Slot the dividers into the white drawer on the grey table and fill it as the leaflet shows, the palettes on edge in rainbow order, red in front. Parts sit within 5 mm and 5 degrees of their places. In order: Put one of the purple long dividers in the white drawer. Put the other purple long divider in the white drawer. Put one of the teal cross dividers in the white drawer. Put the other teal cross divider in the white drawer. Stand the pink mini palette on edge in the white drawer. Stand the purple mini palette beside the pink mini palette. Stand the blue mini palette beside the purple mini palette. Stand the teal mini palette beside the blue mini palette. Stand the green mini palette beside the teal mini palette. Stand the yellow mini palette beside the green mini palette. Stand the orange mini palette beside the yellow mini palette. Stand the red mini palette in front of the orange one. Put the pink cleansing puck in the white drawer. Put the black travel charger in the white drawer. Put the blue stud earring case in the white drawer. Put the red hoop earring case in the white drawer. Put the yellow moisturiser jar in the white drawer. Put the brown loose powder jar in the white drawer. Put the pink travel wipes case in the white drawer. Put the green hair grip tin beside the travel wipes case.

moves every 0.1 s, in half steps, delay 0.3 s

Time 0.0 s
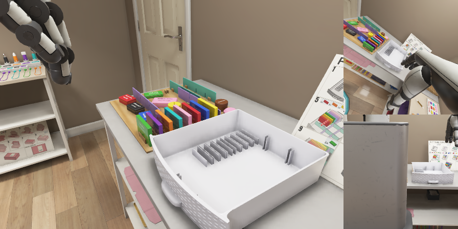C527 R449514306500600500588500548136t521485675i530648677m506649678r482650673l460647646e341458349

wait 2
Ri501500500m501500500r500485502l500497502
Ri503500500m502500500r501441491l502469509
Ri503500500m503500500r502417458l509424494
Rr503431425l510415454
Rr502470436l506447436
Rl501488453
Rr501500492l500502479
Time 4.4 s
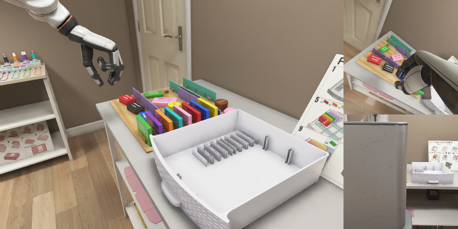C527 R439557440500600499588500547016t522548677i533585678m509585678r486557594l469555584e343458352

hold
R499498496
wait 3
B504502500
R500498498 B514507500
B528514499
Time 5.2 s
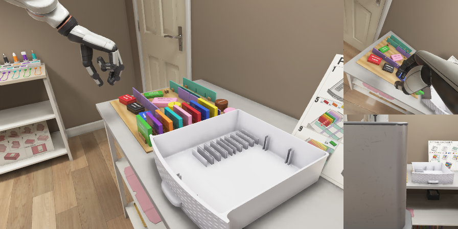C527 R439557440500600500588500547016t522548677i533585678m509585678r486557594l469555584e342458352

B540520499
B547524499
B549526499
B548525499
B544523499
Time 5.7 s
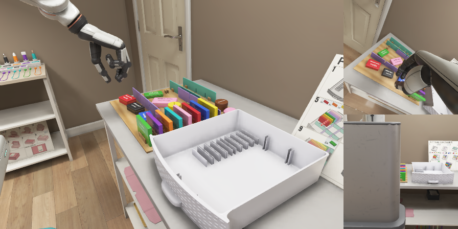C527 R446557449500600500588499547016t522548677i533585678m509585678r486557594l469555584e349458361

B534517499
B522511500
B509505500
hold
hold
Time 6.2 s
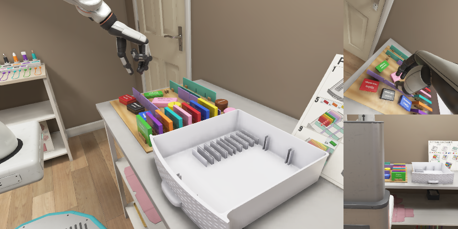C527 R463557473500600499588500547016t522548677i533585678m509585678r486557594l469555584e365458385

hold
hold
hold
hold
R500510500500500502500t500501500i500498500m500498500
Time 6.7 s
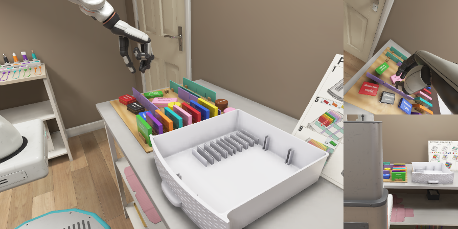C527 R464557474500600500588500547016t522548677i533585678m509585678r486557594l469555584e366458387

R500526502499500504500t500504499i500499500m500498499r500500499
R501546506497500505500t500501500i500499500m500499500
R501556506496500507500
R501550506496500507500
R500530502
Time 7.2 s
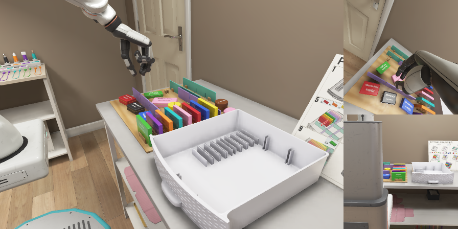C527 R464560475498600499588502547013t522549676i533584678m509584678r486557594l469555584e368458388

R500512500
hold
R498498498
hold
hold
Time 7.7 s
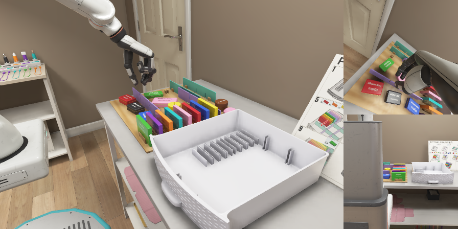C527 R464571476494600497588507547013t522549677i533584678m509584678r486557594l469555584e374459394

hold
R500508500500498500500
R500520502
R500532502
R500538502502500498500
R500534502502498498500
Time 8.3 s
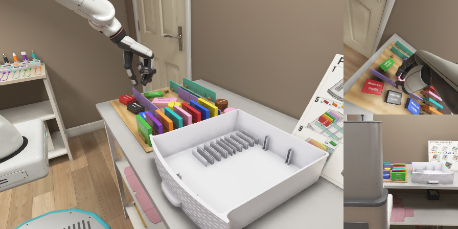C527 R464572476494600497588507547013t522549677i533584678m509584678r486557594l469555584e374459394

R498526502
R500518500
R500516498
R498518498
R498522498
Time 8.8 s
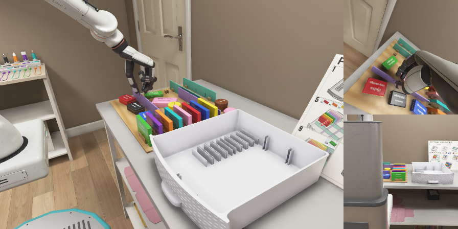C527 R464581478494600497587506548013t522549677i533584678m509584678r486557594l469555584e377460397

R498520498
R500514498
R500506498
hold
hold
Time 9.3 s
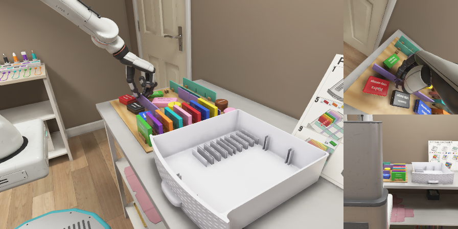C527 R464587477494600497587506548013t522549677i533584678m509584678r486557594l469555584e380460400

Rt500502500i500498500m500497500
Rt500505500i500495500m500494500
hold
Rt500505500i500495500m500494500
Rt500504500i500495500m500494500
Rt500499500i500495500m500499499
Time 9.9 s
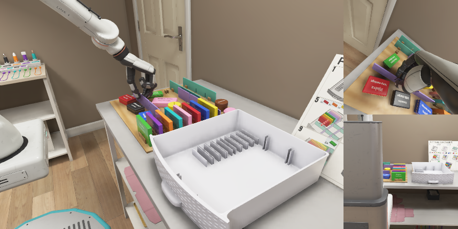C527 R464587477495600497587506548007t522552677i533581678m509580678r486557594l469555584e380461400

Rt500504498i500499499m500497498
Rt501514496i499496498m499494497r500501497l501501497
Rt502522493i498493497m499491496r500500496l501501496
Rt502523492i498491496m499489495r500500496
Ri498489496r500500496l501501496
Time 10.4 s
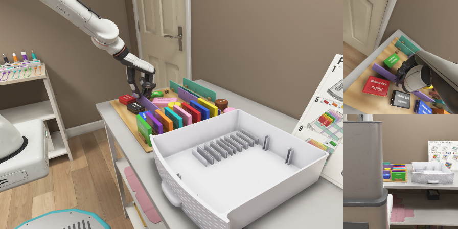C527 R464587477495600497587506548001t522554677i534576678m509576678r486557593l469555584e380461400

R498486498m499488495r500500496
R498470498r500501496l501501497
R500440498i497490496r500501496l500501497
R503416495500502500500
R516404471500510500500r499501496l500501497
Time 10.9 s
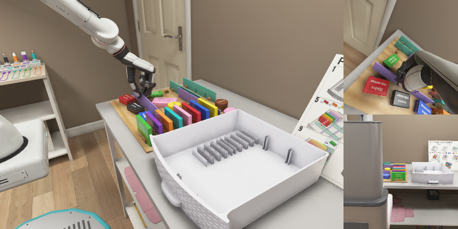C527 R464586477495600497587506548000t522556676i534576678m509576678r486557587l470557578e380460400

R536408444500518500500
R556440418500528500500m500489494r499501497l500501497
R572476400498536500500
R578496390498542500500r500502498
R581498386498542498500
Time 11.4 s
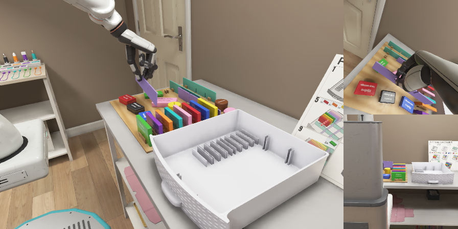C527 R469563469495600499592505539000t522556676i533576678m508575679r486559581l469559574e371458391

R578500388496542497500
R579500386496542497500
R578500388496540497500
R578500390496540497500
R578500392496540497500
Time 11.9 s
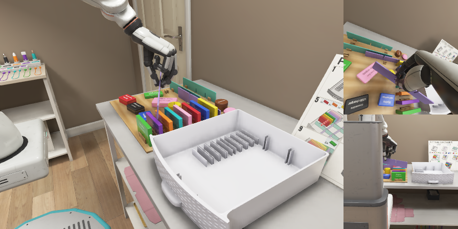C527 R490562440495600501600505502000t522556677i533576678m510575678r486560579l469559572e373458390

R578500388496542497500
R579498386495542497500
R578498390495542497500
R578500392496542497500
R576500389496540497500
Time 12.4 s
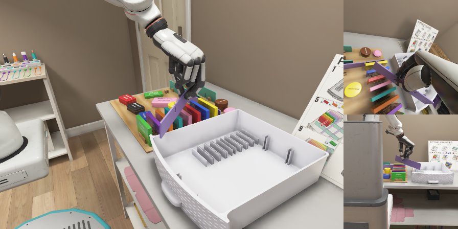C527 R510562413496600503595505468000t522556677i533576678m510575678r486560579l469559572e385461391

R578500388496540497500
R578500390497542495500
R578500390496542497500
R573500395496538497500
R561502411496532497500
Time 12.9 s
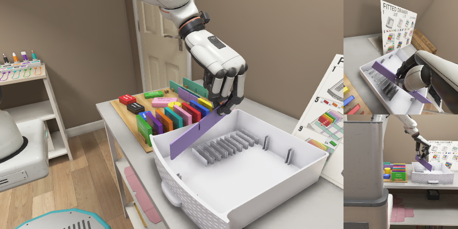C527 R533562380498600504573504432000t522556677i533576678m510575678r486560579l469559572e405468389

R547504430496526497500
R527514461496516497500
R509522486
R498516500
hold
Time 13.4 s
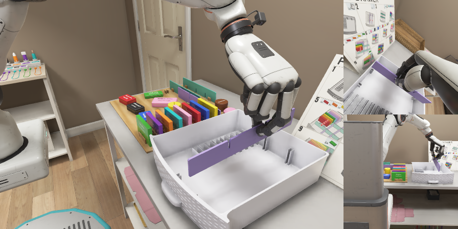C527 R550563356499600503550503413000t522556677i533576678m510575678r486560579l469559572e425482383

hold
hold
hold
hold
hold
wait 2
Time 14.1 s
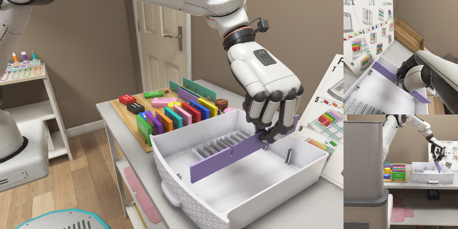C527 R550566356500600502549502413000t522556677i533576678m510575678r486560579l469559572e427484383

R496496501
hold
Ri498491497m498488494r499501500
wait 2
R500498500493498503500
R502500500487498505500
R504510501485496505500
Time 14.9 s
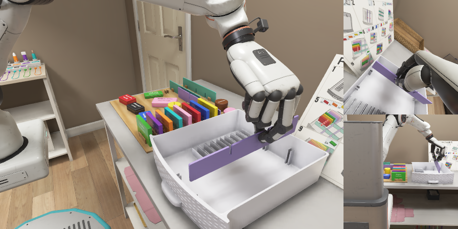C527 R550566356500600502549502413000t522556677i533576678m509575678r485561580l469559572e427484383

R506518501485496505500
R504528501491498504500
R502532500
R498528500
R498522502
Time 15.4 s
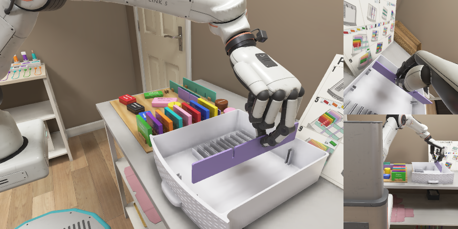C527 R551569355496599491551494414000t522556677i533576678m509575678r485561580l469559572e430487385

R500510502
hold
hold
hold
hold
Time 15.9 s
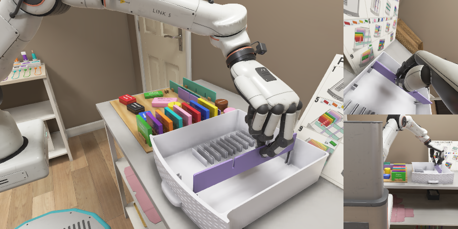C527 R552576355495599491551494414000t522556677i533576678m509575678r485561580l469559572e432489386

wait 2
R496502499500500498500
R496508499501498496500
R496510499
R498508502
hold
R498500500
hold
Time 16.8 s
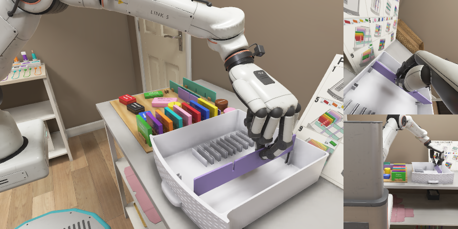C527 R552577355497600491552494415000t522556677i533576678m509575678r485561580l469559572e431489386

hold
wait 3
R498508502
R498520502
R500532500498500498500t501522492
R500534500
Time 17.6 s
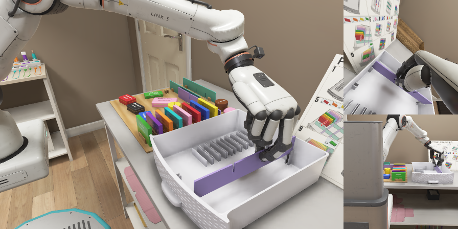C527 R552578355497600491552494415000t522556677i533576678m509575678r485561580l469559572e432489386

R498532502
R498524502
R498510500
R498500500
hold
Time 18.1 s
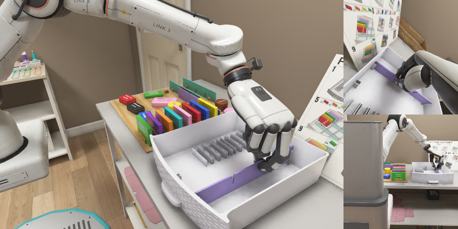C527 R552587355498600491552493415000t522556677i533576678m509575678r485561580l469559572e434491386

hold
Rt500511496i499496498m500494497
R498498500t500499500i500499500m500499500
R498500500i500501500m500501500
Rt500499500i500502500m500502500
Rt500499500i500503500m500503500
R498496502t500498500i500503500m500503500
R498490502t500493500i500506500m500508500r500499502l501498504
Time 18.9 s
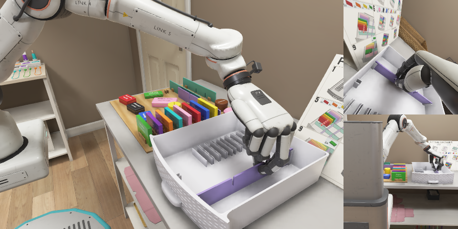C527 R552588355498600490552493415001t521554677i533577678m509576679r485561580l469559572e434492386

R498482500t500495500r500497509l500498505
R498474500t500497500i501504500m500504499r500499507l501498508
R498466502r500499504l501498506
R494446507500496500500r500500503l500500504
R492432521500490500500r500500503l500500502
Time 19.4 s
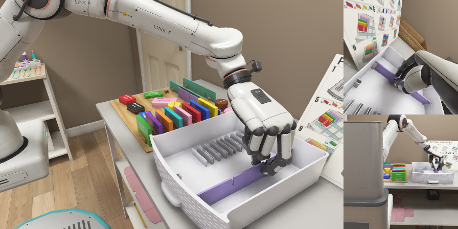C527 R552587355498600490552493415014t521548677i533583678m509584679r486559583l469558575e434491386

R482440556502476500500r500500503l501500503
R471460592504460503500r500500503l501500502
R465478611504450503500l501500502
R465490619504448501500r500499502l501499501
R464496623504446501500
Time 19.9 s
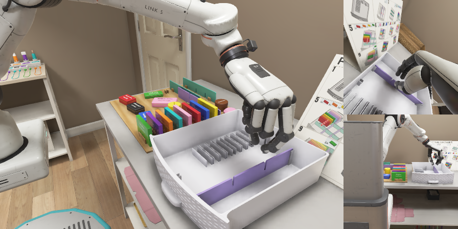C527 R551573362499600491560493420016t521548677i534585678m509585678r486558590l469556582e427484387

R464496623506444501500r500499501
R462494625507444504500
R464494623505444503500r500500501
R465496621506444501500
R465496621508446502500
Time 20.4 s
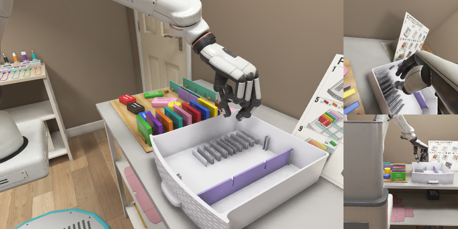C527 R542570394502600493591496459016t521548677i534585678m509585678r486557593l470555585e412472392

R464494623507444504500
R467496620507444504500
R467498620508446502500
R469504610508450502500
R477528579508464502500
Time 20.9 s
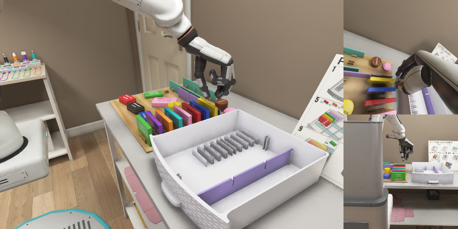C527 R532569428502600496599498510016t521548677i534585678m509585678r486557594l470555585e405469396

R489552543506480501500
R494552519
R499534504504498501500
R500516498
hold
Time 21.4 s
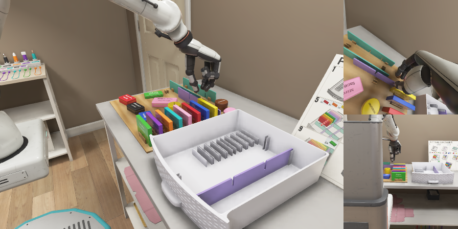C527 R526575453502600499588499547016t521548677i534585678m509585678r486557594l470555585e408471401

hold
hold
hold
hold
hold
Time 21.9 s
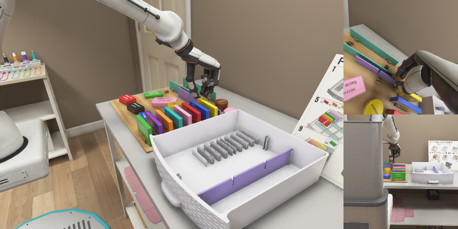C527 R526579454501600501588498548016t521548677i534585678m509585678r486557594l470555585e410472401

hold
R496486499t500501500
R496472497500498500500t500505499i499498500m500499500r500500499l500500499
R495460493498482500500t500501500i500499500r500499500l500501500
R495458487496466499500i500499500r500499500
R495462485496456497500r500500501l500500501
R495472483496452497500
R493478482496446499500
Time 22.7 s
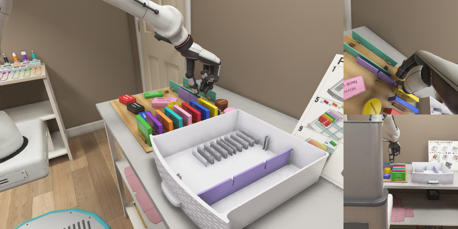C527 R526575453501600500585499553012t521551676i533584678m509584678r486557593l470555584e409471400

R494482480496444499500l501500500
R494482480496442499500
R492482480496442499500
R492482478496440499500
R492482478496442499500
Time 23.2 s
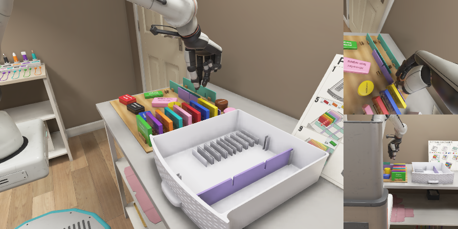C527 R524567449505600496551500586013t521549677i534584678m509584678r486557594l469555585e412473396

R492482478496442499500
R492482480494442499500
R492482480494442501500
R494484480494446501500
R495488483496458501500
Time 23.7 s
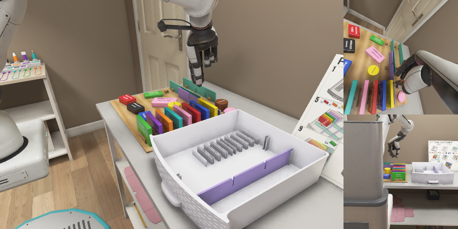C527 R523562443511599496498504600013t521549677i534584678m509584678r486557594l470555585e421479395

R496492489496472501500
R495496495498484502500
R496498499
hold
hold
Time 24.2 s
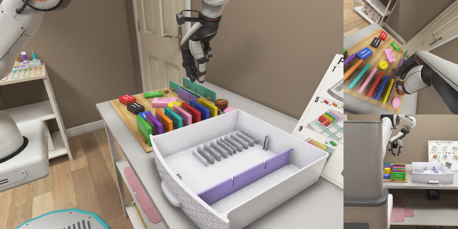C527 R522558439515599498456509589013t521549677i534584678m509584678r486557594l470555585e430488396

hold
hold
B503504500
B510514500
B520526500
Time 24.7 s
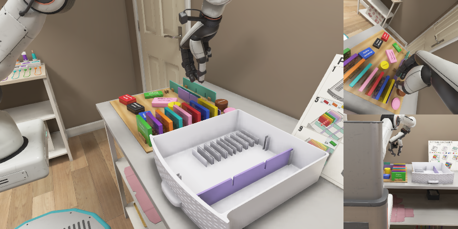C527 R522558439514599498454509588013t521549677i534584678m509584678r486557594l470555585e431489396

B528536500
B531540500
R498498500498500500500 B531540499
B526534500
B518524500
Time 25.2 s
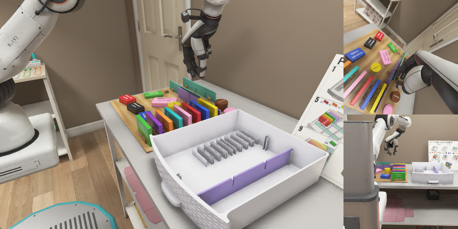C527 R524558454514599498454508588013t521549677i534584678m509584678r486557594l470555585e433489409

B508511500
hold
hold
hold
hold
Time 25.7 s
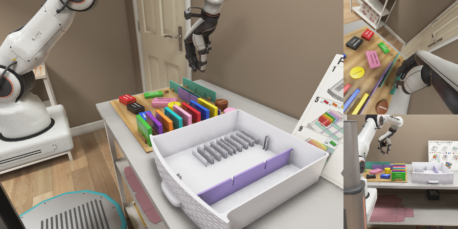C527 R527558471514599497454510588013t521549677i534584678m509584678r486557594l470555585e436489428

hold
hold
hold
R498496500
R498484500e502486500
R498466500e502468500
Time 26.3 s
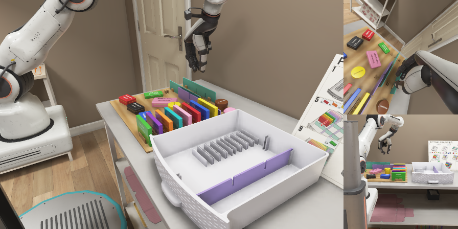C527 R527558470514599497454509588013t521549677i534584678m509584678r486557594l470555585e436489428

R498454500e502458500
R498454500e502460500
R498460500e502460500
R498474498e502472500
hold
